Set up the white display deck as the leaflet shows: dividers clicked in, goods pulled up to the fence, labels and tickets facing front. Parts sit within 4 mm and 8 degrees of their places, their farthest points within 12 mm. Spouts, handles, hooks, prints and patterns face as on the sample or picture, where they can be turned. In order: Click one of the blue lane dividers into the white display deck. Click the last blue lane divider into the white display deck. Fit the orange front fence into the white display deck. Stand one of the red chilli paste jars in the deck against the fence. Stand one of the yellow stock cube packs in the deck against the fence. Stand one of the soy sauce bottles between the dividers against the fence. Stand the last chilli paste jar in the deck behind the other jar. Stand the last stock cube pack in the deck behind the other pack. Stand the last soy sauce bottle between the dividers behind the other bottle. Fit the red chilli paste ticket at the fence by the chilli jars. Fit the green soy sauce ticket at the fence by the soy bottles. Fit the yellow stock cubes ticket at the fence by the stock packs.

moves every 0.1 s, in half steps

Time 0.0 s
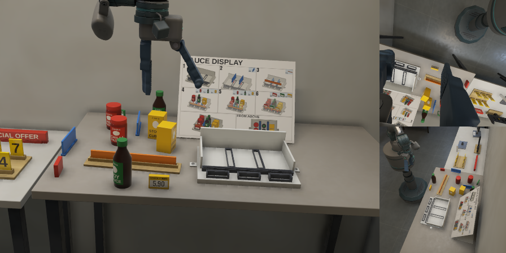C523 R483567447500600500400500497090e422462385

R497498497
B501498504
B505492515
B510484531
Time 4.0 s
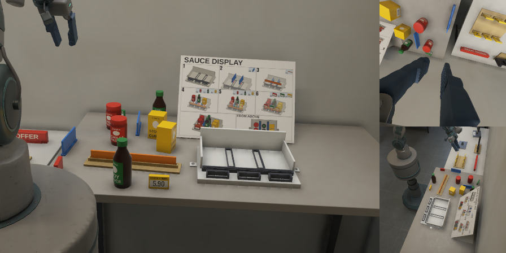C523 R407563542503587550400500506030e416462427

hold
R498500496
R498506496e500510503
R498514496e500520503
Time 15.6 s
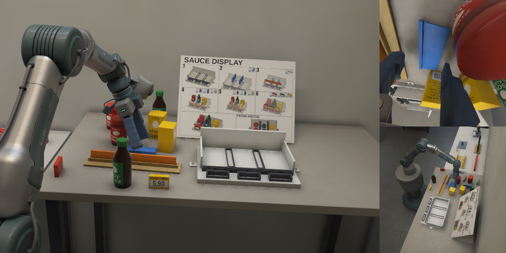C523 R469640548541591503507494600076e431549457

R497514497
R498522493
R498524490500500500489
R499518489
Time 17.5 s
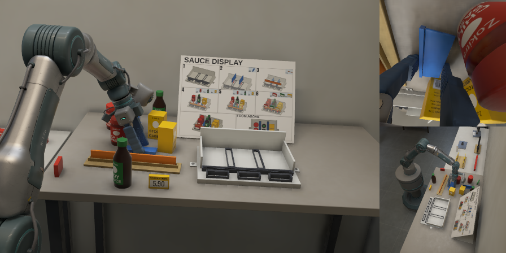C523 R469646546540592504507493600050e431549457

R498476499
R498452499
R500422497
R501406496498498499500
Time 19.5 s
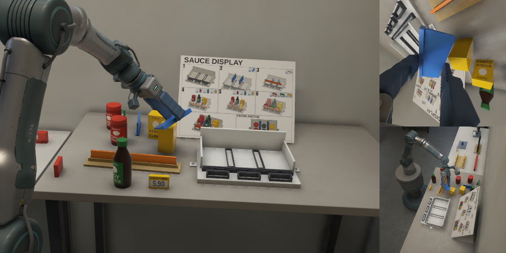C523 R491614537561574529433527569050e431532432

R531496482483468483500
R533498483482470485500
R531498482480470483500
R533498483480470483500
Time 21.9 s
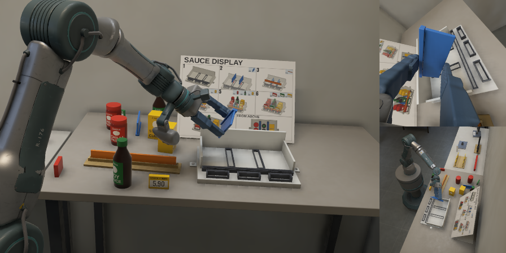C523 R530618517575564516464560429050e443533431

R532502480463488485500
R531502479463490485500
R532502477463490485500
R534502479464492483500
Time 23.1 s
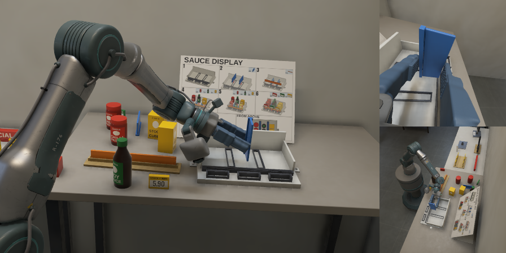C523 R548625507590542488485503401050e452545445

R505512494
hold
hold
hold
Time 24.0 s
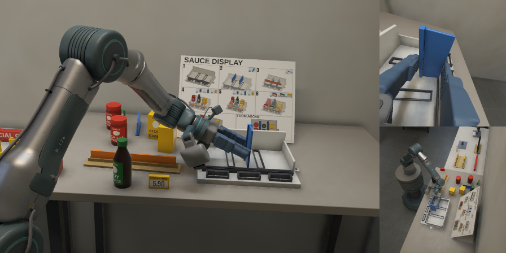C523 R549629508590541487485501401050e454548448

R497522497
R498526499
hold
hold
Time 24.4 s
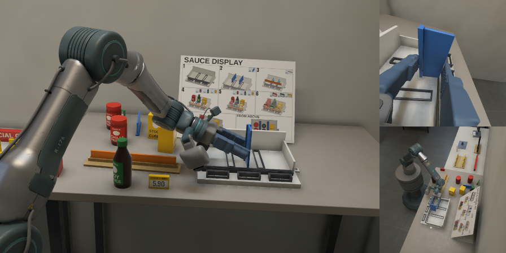C523 R549630508591539488486502401051e454548449

hold
hold
R501508493
R501498493
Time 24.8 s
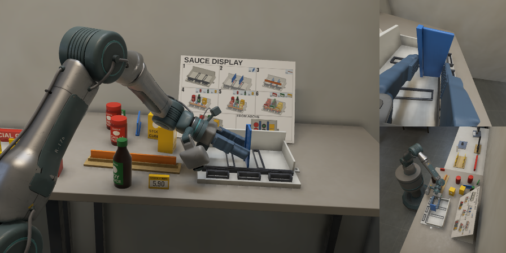C523 R548630508591539488486502401051e454548449

R501494493
hold
hold
hold
R498496499
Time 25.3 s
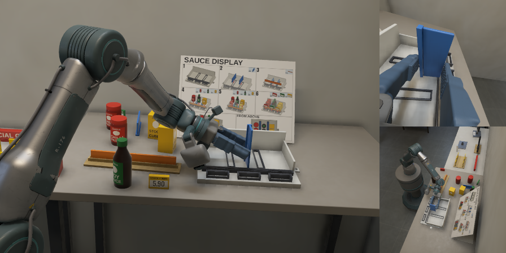C523 R549630508590542488486501401051e454547447

R497496503503502500500
R498496512506502502500
R500500513507502504500
R500506506
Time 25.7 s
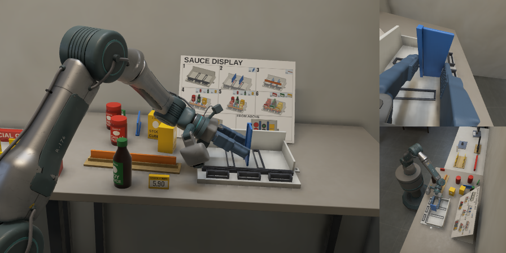C523 R549630510589543488485504401051e454548448

R500510500
R498512499
R498510499
R500508497
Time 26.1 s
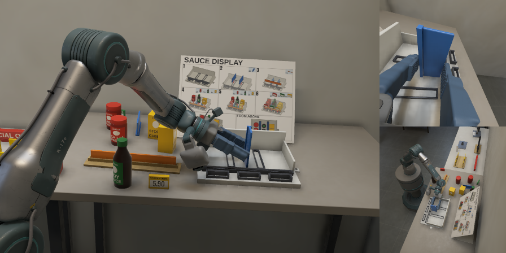C523 R549632510589543488485504401051e454549449

R498504496
hold
hold
hold
R500498497500500500512
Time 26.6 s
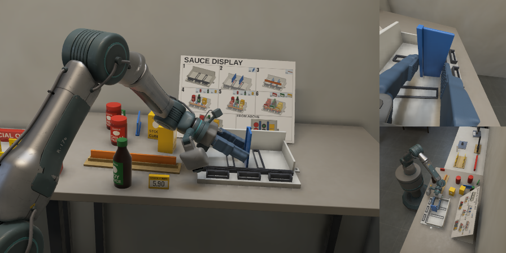C523 R548633510589543488485505401051e454549450

hold
R498496493
R498496490
hold
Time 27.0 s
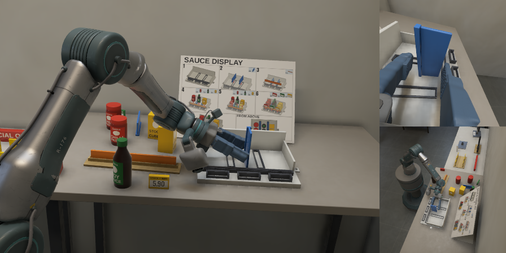C523 R548633509589543488485505401063e454549449

R500496494
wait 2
R500498497
R494496498
R482492500
R463484503
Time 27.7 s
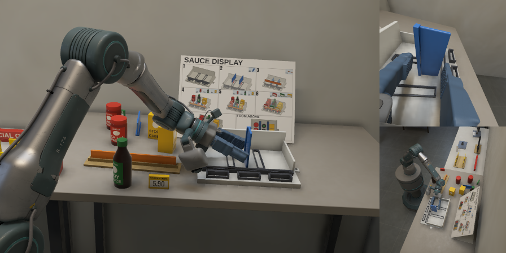C523 R547633509589543488485505401063e454548449

R446478505
R451480503
R470488501
hold
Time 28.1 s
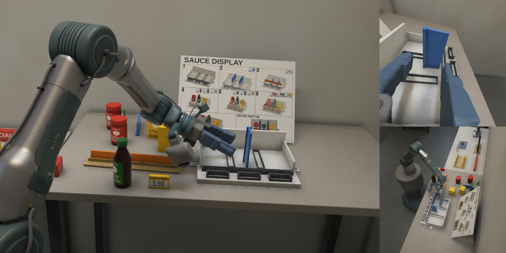C523 R538629510590543488485505401063e449545448

hold
hold
R500482497506500502500
R503468497513500506500
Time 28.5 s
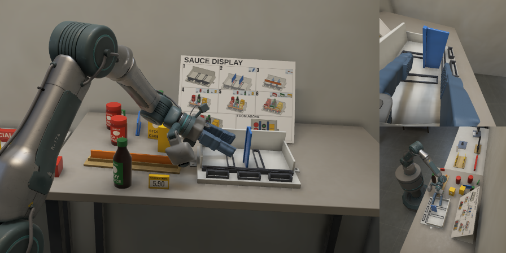C523 R538629510589544489485505401063e449545447

R505458494521502510500
R505462494527504515500
R505466494531506519500
R505468491534506518500
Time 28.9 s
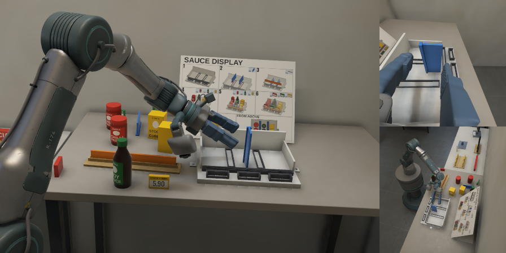C523 R540622510585553495481521404063e448540440

R505472491536506520500
R505474491536506520500
R506476492535508521500
R506480492535508521500
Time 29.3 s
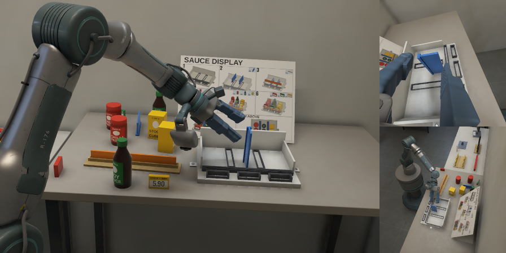C523 R541617508577564505472540413063e447535431

R505480494533510523500
R504482493533510523500
R505482494532510524500
R505486491530510523500
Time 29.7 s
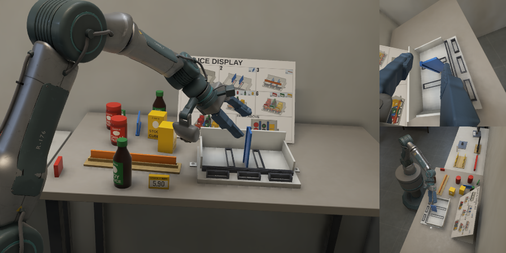C523 R542614508567573516459553426063e448532425

R506484492530510523500
R504486493531510526500
R504488493531512526500
R505488494529512527500
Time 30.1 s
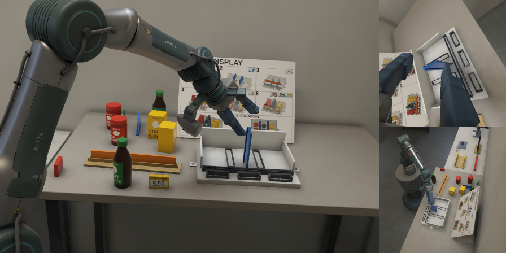C523 R543611507555579527444559442063e449531420

R504490493528512526500
R504490493528512526500
R504492493528512529500
R504494493527512530467
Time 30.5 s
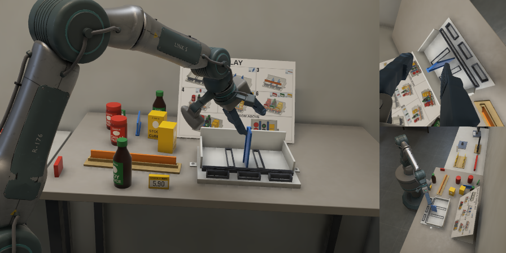C523 R544610506543582538429557458063e451530417

R505496494525512529500
R502498494525512529500
R502498494524512531500
R504502493524514531500
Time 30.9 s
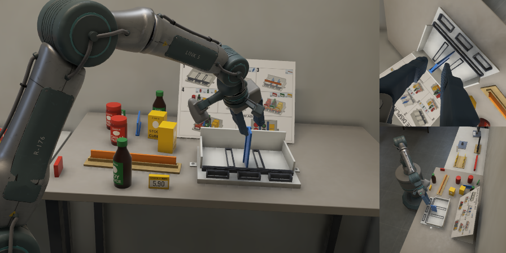C523 R545610505530582549415546474030e455531415

R505504494524514531500
R504508493523512532533
R504512493521512534500
R504516493521512534500
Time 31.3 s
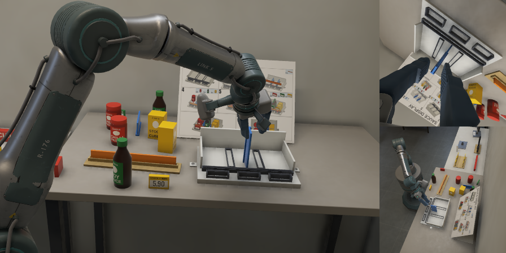C523 R546612504517579559405529488030e461533414

R504526493521510534500
R504536493519510534484
R502552494516510531500
R501562496514508524500
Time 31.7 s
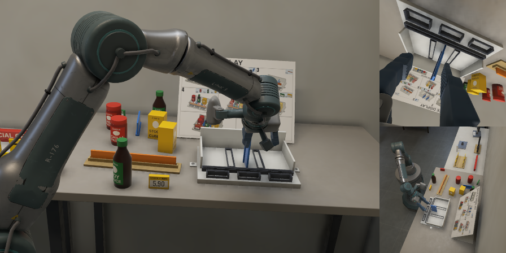C523 R547619503504573568400507498062e468537414

R500562494508504515500
R500550497505502507500
R498526499
hold
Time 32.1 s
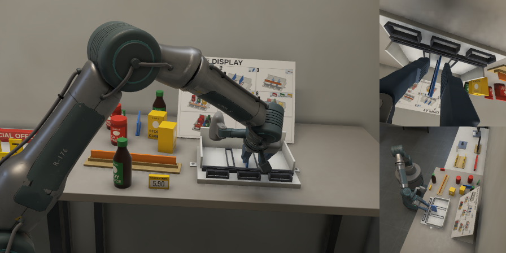C523 R548630503500570571400500500030e474540416

R500498497500500500500
hold
R498498499
hold
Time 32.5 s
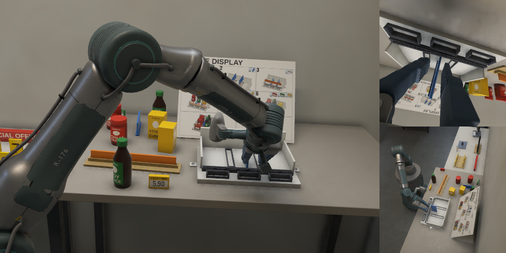C523 R548630502500570571400499500030e474541416

hold
R497496500
hold
hold
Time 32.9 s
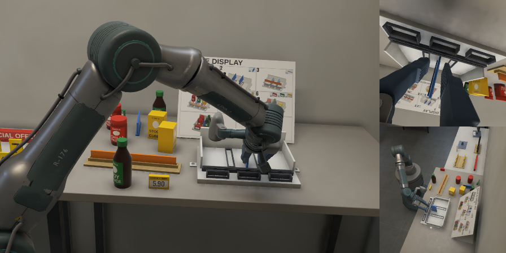C523 R547630503500570571400499500030e474540416

hold
R498500522
R497502544500502500500
R500506562
R505508559500500500489
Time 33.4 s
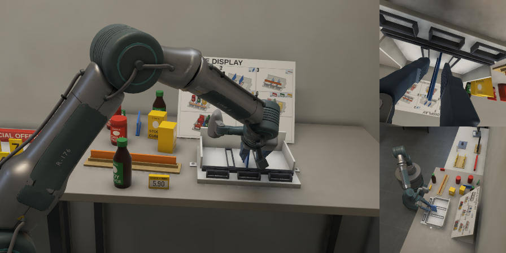C523 R547631510500571571400499501030e475542420

R507506545
R508502528
R505498512
hold
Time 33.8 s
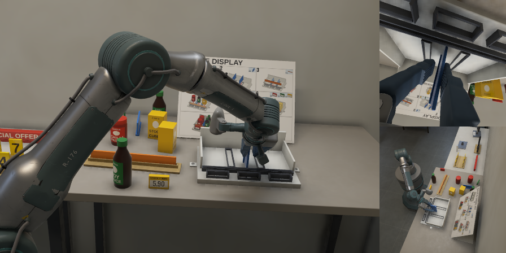C523 R549632517500571571400499500019e477546424

hold
R498496496500500500481
hold
hold
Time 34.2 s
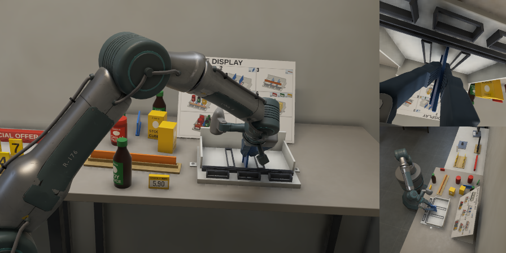C523 R549632517500571571400499500005e477546424

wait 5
R500498497
hold
hold
R500496497
hold
hold
R500478500501504498500
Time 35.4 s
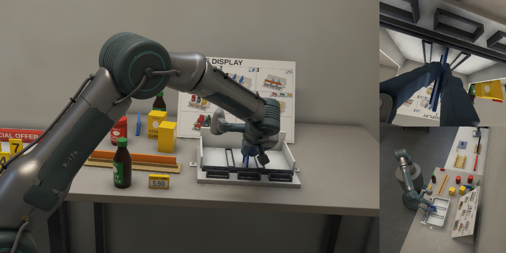C523 R549632517500571571400499500005e477546424

R502462501503510500500
R504458501504520501500
R507468501506530502500
R507478504506536502500
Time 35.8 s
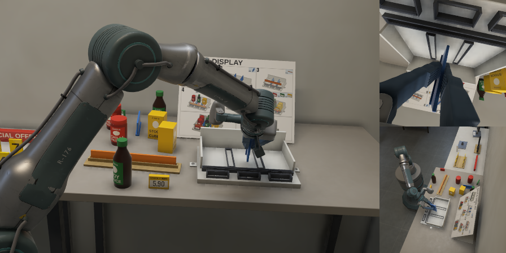C523 R550625518510569572401498516005e473542422

R507482504506538505500
R507488504508540506500
R510488503508540509500
R509490502508540509500
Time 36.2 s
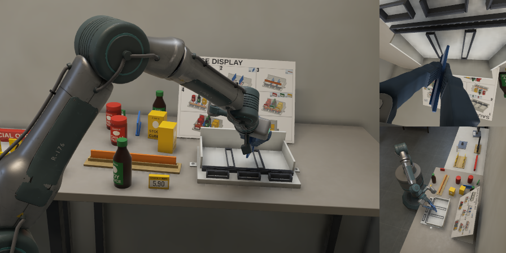C523 R552623519525567571408492539005e468539422

R509492502507538511500
R507492501508538512500
R507494501507538514500
R506494502507538514500
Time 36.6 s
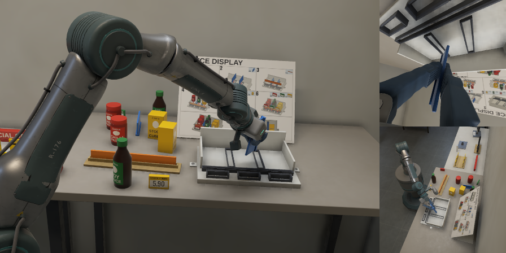C523 R554622520538566565425481564005e464538423

R506494502507538514500
R506496502508536515500
R506496500508534515500
R506496500508532515500
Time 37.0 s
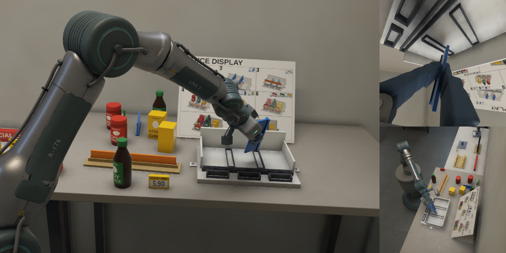C523 R555622520546567559442472577005e462537425

R506496500508532515500
R506498500510534516500
R506498500511534515500
R504496501511534515500
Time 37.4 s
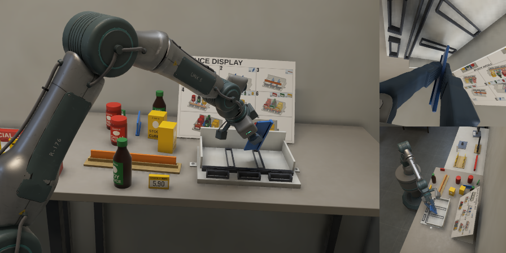C523 R556622521551569551467460586005e462538427

R506496500510536516500
R506496500511536517500
R506496500513536519500
R503498500514536517500
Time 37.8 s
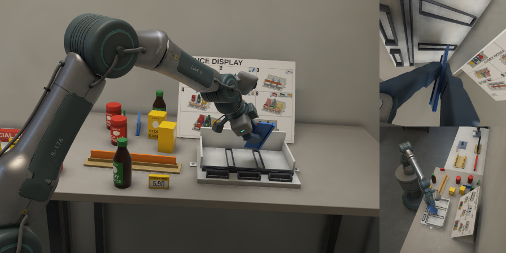C523 R557622522554571545490452587005e462539429

R504498501514536517500
R504498501514534517500
R506496500515534520500
R503498500515534520500
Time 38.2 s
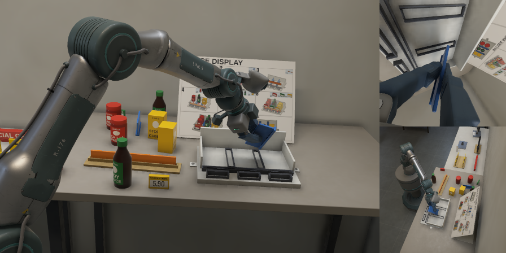C523 R559622522554575538521444580005e462541432

R503498503516534518500
R503500503516532518500
R503500503517530520500
R503498503517530520500
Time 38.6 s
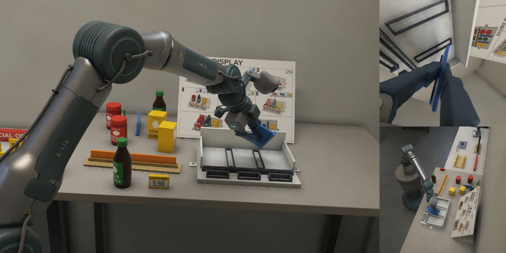C523 R559623523552578535546440566005e464543434

R503500503518530523500
R503500503518530523500
R505500504519528524500
R503498505520526522500
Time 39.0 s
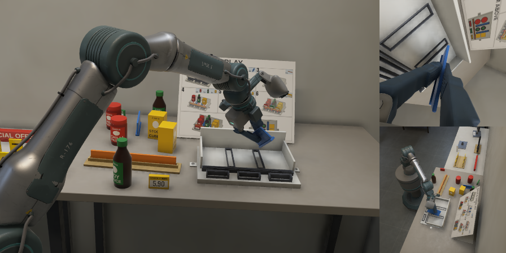C523 R560623525546582535567443547005e467545435

R505500504519526524500
R503502503521524525500
R502502504522522526500
R502500507524520528500
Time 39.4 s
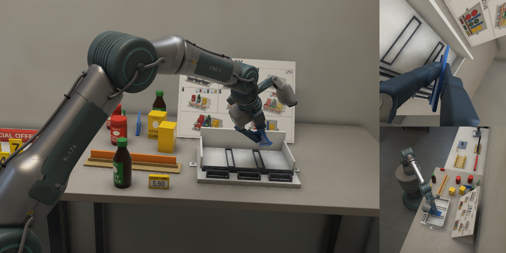C523 R561624526537584540583451526005e470548435

R502502507524518528500
R502502507525516529500
R500502506524514531500
R500504506524512531500
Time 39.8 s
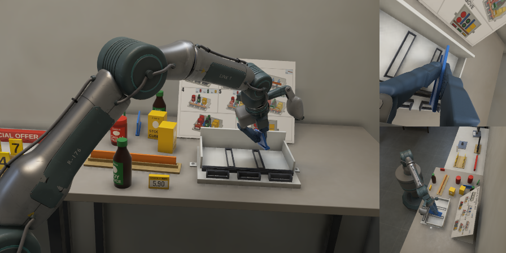C523 R561625528525583550594466510005e475550434

R502506507526510532500
R502506507527508530500
R500506506526506532500
R500508506525504529500
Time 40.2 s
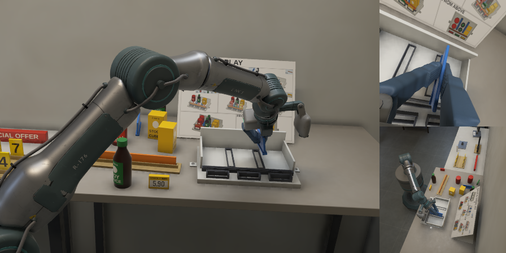C523 R562627530512578561599484501005e481554433

R499510504522502526500
R499514502517500520500
R499514502511500515500
R500510500506500508500
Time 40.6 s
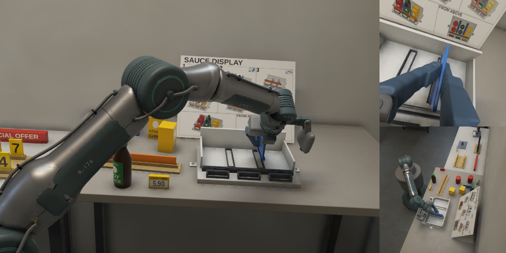C523 R562630531501571570600499499005e486559432

hold
hold
R497496497
hold
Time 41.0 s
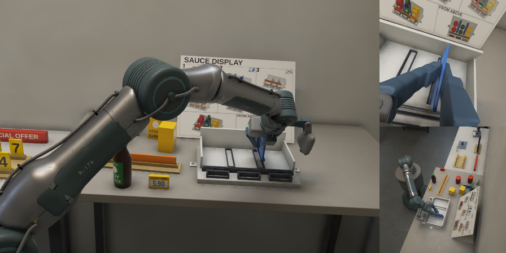C523 R562631531500570571600501499005e487559432

R498504499
R498514496
R498522496
R498520496
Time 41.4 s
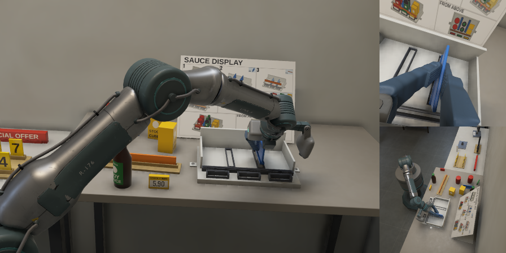C523 R562633531500570571600501499005e487560432

R498516499
R498512499
R498512499
R500514497
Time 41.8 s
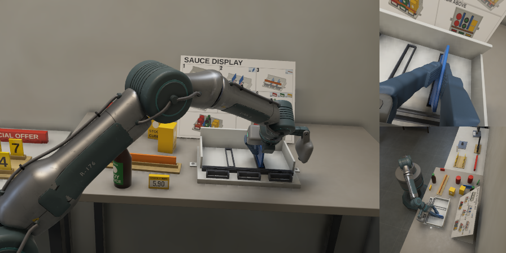C523 R562637531500570571600501499005e488561433

R500516497
R500520497
R500526497
R500528497
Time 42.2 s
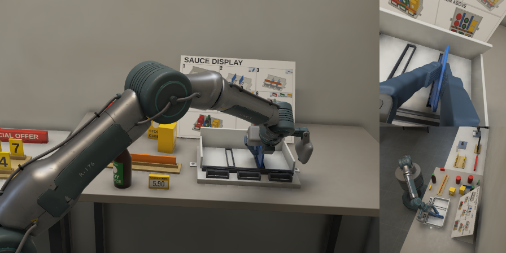C523 R562638531501570572600500499005e488561433

R498530499
R500528497
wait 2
R500516497
R498506499
R497498497
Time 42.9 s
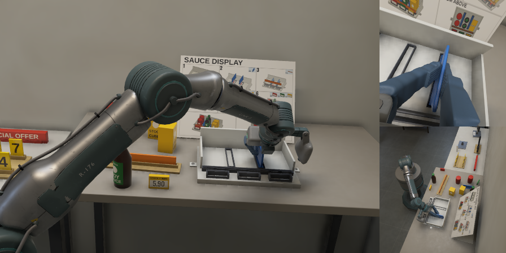C523 R562638531501570571600500499005e488561433

R498492499
R500490497
hold
hold
R500492497500500500511
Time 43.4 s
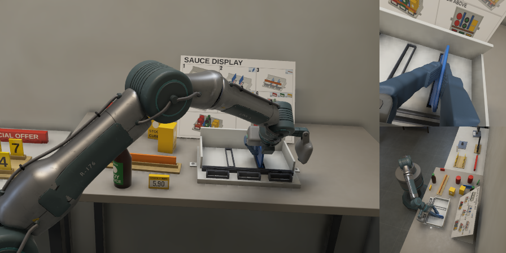C523 R562638531500570571600500499005e488561433

R500496497
R503496497
R505498497
hold
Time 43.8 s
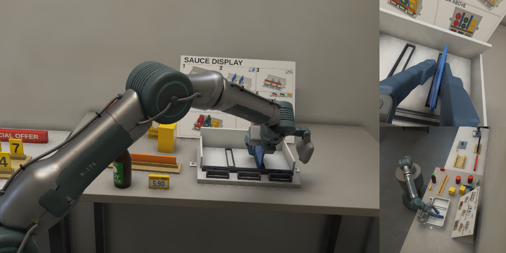C523 R562637531500570571600500499017e488561433

hold
hold
R498478499
R498456499
R494428500
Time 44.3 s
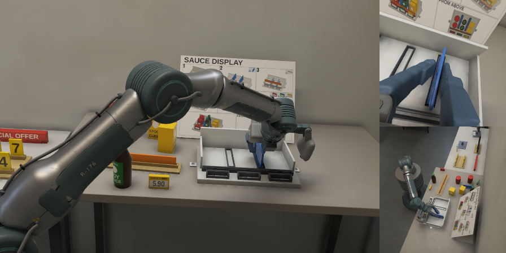C523 R563635531500570571600500499017e488560433

R486416504
R459424521497500497500
R429444537494500498513
R408460551493498496500
